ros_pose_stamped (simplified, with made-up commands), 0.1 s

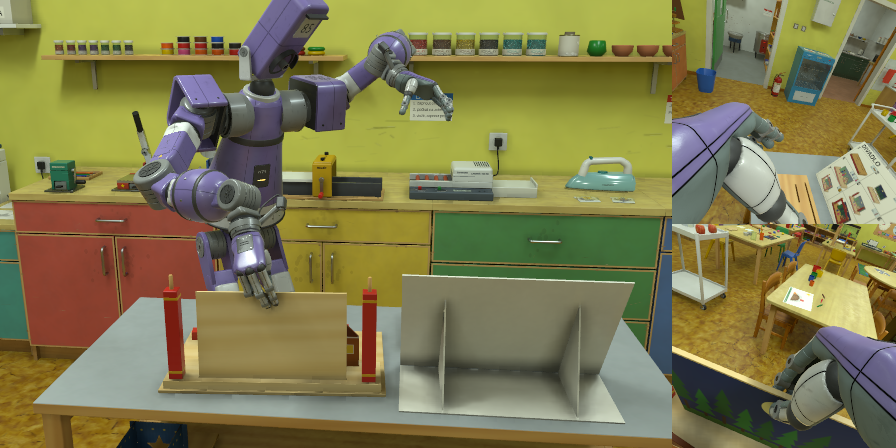R 675 -313 194, 17 25 -95, 81 -58 0, 1, tips 15 37 124, 24 53 125, 7 53 126, -10 41 65. L 477 245 513, 64 -40 -65, -53 -85 0, 96, tips 15 12 123, 21 -106 124, 4 -106 125, -13 -107 122. Base. Camera 1818 -913 704, -80 53 -27, 55 83 0
right_pose: {position: {x: 0.6752, y: -0.3131, z: 0.1935}, orientation: {x: -0.879, y: -0.451, z: -0.134, w: 0.071}}
right_gripper: {position: 0.0012}
right_thumb: {thumb_x: 0.0155, thumb_y: 0.0367, thumb_z: 0.1244}
right_index: {index_x: 0.0238, index_y: 0.0529, index_z: 0.1248}
right_middle: {middle_x: 0.0068, middle_y: 0.0529, middle_z: 0.1258}
right_ring: {ring_x: -0.0103, ring_y: 0.0407, ring_z: 0.0653}
left_pose: {position: {x: 0.4768, y: 0.2452, z: 0.5130}, orientation: {x: 0.874, y: -0.253, z: 0.400, w: 0.113}}
left_gripper: {position: 0.0960}
left_thumb: {thumb_x: 0.0150, thumb_y: 0.0120, thumb_z: 0.1231}
left_index: {index_x: 0.0211, index_y: -0.1056, index_z: 0.1242}
left_middle: {middle_x: 0.0040, middle_y: -0.1062, middle_z: 0.1253}
left_ring: {ring_x: -0.0126, ring_y: -0.1069, ring_z: 0.1215}
base: {forward: 0.0000, left: 0.0000, turn_left: 0.000}

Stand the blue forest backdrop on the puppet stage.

right_pose: {position: {x: 0.6752, y: -0.3130, z: 0.1933}, orientation: {x: -0.879, y: -0.451, z: -0.134, w: 0.071}}
right_gripper: {position: 0.0000}
right_thumb: {thumb_x: 0.0224, thumb_y: 0.0829, thumb_z: 0.0956}
right_index: {index_x: 0.0179, index_y: 0.0311, index_z: 0.1132}
right_middle: {middle_x: 0.0037, middle_y: 0.0279, middle_z: 0.1093}
right_ring: {ring_x: -0.0103, ring_y: 0.0406, ring_z: 0.0624}
left_pose: {position: {x: 0.4768, y: 0.2451, z: 0.5130}, orientation: {x: 0.874, y: -0.253, z: 0.400, w: 0.113}}
base: {forward: -0.0002, left: -0.0002, turn_left: 0.000}
